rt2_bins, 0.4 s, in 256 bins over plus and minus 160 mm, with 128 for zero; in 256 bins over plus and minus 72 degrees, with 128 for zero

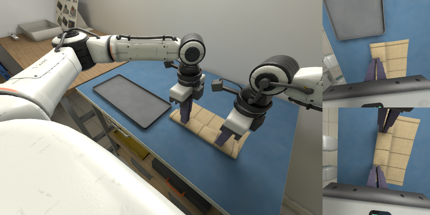R 440 31 832, 1 8 -100, 100 -7 0, 5. L 451 171 831, 0 -7 -100, 100 -6 0, 5. Base. Camera 133 48 1230, 56 41 -72, 60 -80 0

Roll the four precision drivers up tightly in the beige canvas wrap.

0 170 125 128 128 128 128 241 171 125 127 128 128 128 240 128 128 128
